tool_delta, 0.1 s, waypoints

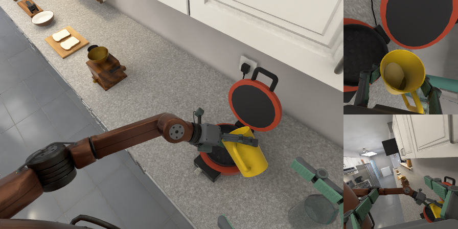R 88 353 100, -54 7 84, 84 3 54, 138. L 153 714 353, 84 55 3, 52 -78 -34, 100. Camera 882, -10 82 57, 99 12 0

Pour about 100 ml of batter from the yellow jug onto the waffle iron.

R500500500 L500498501494498494490
